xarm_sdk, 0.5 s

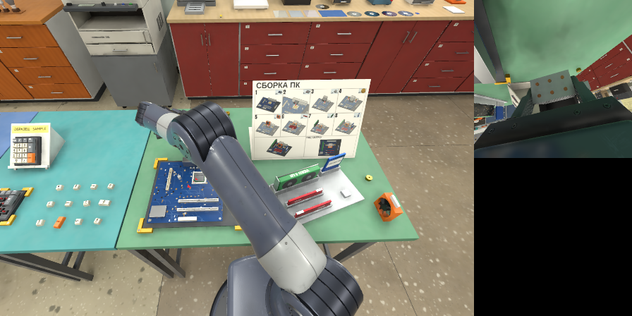R 622 293 103, 45 -57 -68, 81 59 4, 70. Base. Head 0 52. Camera 17 155 688, 62 0 -79, 0 -100 0
arm.set_servo_cartesian([621.7, 292.7, 102.7, 176.5, 46.8, 123.5])
arm.set_gripper_position(539)
base.move(0.0, 0.0, 0.0)
head.move(-0.1, 52.0)

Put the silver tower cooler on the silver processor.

arm.set_servo_cartesian([601.9, 294.0, 134.7, 160.7, 34.2, 105.4])
arm.set_gripper_position(462)
base.move(0.2, 0.2, 0.0)
